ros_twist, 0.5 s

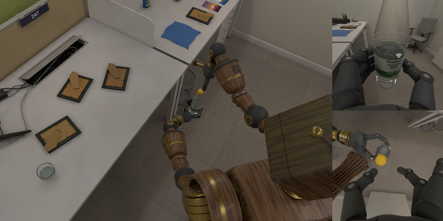R 720 -55 1042, 0 1 -100, 84 -54 0, 46, tips 0 -33 145, 23 103 129, 0 30 147, -23 103 129. L 711 -31 862, 54 -83 -14, -84 -55 0, 53, tips 0 38 144, 23 -33 147, 0 -33 147, -23 -33 147. Camera -78 470 2086, 53 -22 -82, -25 -96 9

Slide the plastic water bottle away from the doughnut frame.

right_twist: {linear: {x: 0.002, y: 0.014, z: 0.003}, angular: {x: -0.01, y: 0.01, z: -0.03}}
right_gripper: {position: 0.046}
right_thumb: {thumb_x: 0.000, thumb_y: 0.000, thumb_z: 0.000}
right_index: {index_x: 0.000, index_y: 0.000, index_z: 0.000}
right_middle: {middle_x: 0.000, middle_y: 0.000, middle_z: 0.000}
right_ring: {ring_x: 0.000, ring_y: 0.000, ring_z: 0.000}
left_twist: {linear: {x: 0.006, y: -0.016, z: 0.000}, angular: {x: 0.00, y: 0.00, z: -0.03}}
left_gripper: {position: 0.038}
left_thumb: {thumb_x: 0.000, thumb_y: 0.000, thumb_z: 0.000}
left_index: {index_x: 0.000, index_y: 0.000, index_z: 0.000}
left_middle: {middle_x: 0.000, middle_y: 0.000, middle_z: 0.000}
left_ring: {ring_x: 0.000, ring_y: 0.000, ring_z: 0.000}
